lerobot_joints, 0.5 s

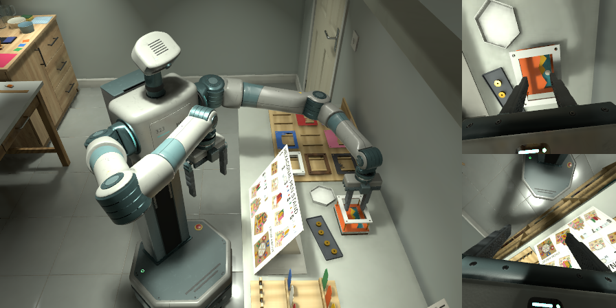R joints 113 22 -82 132 -64 88 -69, 359 -45 336, 0 0 -100, 0 100 0, 128. L joints 76 47 -78 76 80 -89 -17, 695 407 90, 0 0 -100, 70 72 0, 51. Torso joints 739. Base. Camera 1036 -586 1227, -54 52 -67, 71 71 -3
{"right_j1.pos": 112.6, "right_j2.pos": 22.2, "right_j3.pos": -82.4, "right_j4.pos": 132.1, "right_j5.pos": -63.8, "right_j6.pos": 87.7, "right_j7.pos": -69.2, "right_grip.pos": 100, "left_j1.pos": 75.9, "left_j2.pos": 47.3, "left_j3.pos": -78.3, "left_j4.pos": 75.6, "left_j5.pos": 80.4, "left_j6.pos": -88.5, "left_j7.pos": -16.6, "left_grip.pos": 40, "t1.pos": 739.4, "forward.pos": 0.0, "left.pos": 0.0, "turn_left.pos": 0.0}

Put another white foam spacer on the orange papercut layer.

{"right_j1.pos": 112.6, "right_j2.pos": 22.2, "right_j3.pos": -82.4, "right_j4.pos": 132.1, "right_j5.pos": -63.8, "right_j6.pos": 87.7, "right_j7.pos": -69.2, "right_grip.pos": 100, "left_j1.pos": 74.9, "left_j2.pos": 47.2, "left_j3.pos": -78.4, "left_j4.pos": 75.3, "left_j5.pos": 79.9, "left_j6.pos": -87.4, "left_j7.pos": -16.8, "left_grip.pos": 42, "t1.pos": 739.4, "forward.pos": 0.0, "left.pos": 0.0, "turn_left.pos": 0.0}
